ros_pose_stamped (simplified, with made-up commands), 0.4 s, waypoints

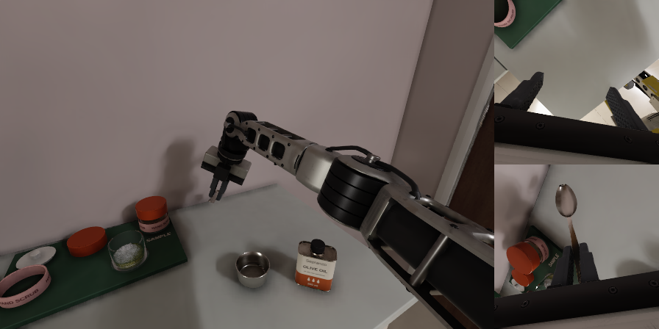R 669 -94 117, 23 29 -93, -42 -83 -36, 11. L 343 226 183, 20 -17 -97, -64 -76 0, 94. Base. Camera 129 -25 426, 89 -26 -38, -28 -96 0
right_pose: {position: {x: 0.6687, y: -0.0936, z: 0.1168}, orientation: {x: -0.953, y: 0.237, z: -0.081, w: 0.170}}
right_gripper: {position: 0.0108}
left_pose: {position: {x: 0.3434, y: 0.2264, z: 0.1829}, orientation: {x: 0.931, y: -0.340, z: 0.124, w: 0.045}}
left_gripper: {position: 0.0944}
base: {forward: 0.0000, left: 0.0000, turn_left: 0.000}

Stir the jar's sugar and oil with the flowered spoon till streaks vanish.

right_pose: {position: {x: 0.6403, y: -0.0063, z: 0.1656}, orientation: {x: -0.827, y: 0.478, z: 0.071, w: 0.286}}
right_gripper: {position: 0.0000}
left_pose: {position: {x: 0.3434, y: 0.2263, z: 0.1830}, orientation: {x: 0.931, y: -0.340, z: 0.124, w: 0.045}}
base: {forward: -0.0001, left: 0.0000, turn_left: 0.000}
